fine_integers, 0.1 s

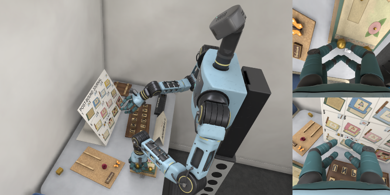R 483 -82 197, 71 27 -65, 36 -93 0, 16, tips 19 -16 131, 19 16 131, -19 16 131, -19 -16 131. L 326 194 49, -2 8 -100, -96 -30 0, 17, tips 19 16 130, 19 -16 131, -19 -6 127, -19 6 127. Base. Camera 254 830 1083, 9 -76 -64, -98 -19 9
48262,-8170,19705,-26804,-4946,-12369,1642,1861,-1633,13108,1857,1629,13129,-1857,1625,13081,-1857,-1625,13131,32633,19411,4883,-24873,18342,1018,1672,1873,1648,13005,1857,-1644,13109,-1857,-590,12705,-1857,568,12700,0,0,0

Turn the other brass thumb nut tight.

48259,-8184,19702,-26798,-4939,-12367,1644,1861,-1648,13122,1857,1624,13133,-1857,1634,13163,-1857,-1627,13136,33696,19419,4928,-18130,24863,615,209,1873,448,12605,1857,456,12209,-1857,318,12284,-1857,-337,12279,-8,9,-1
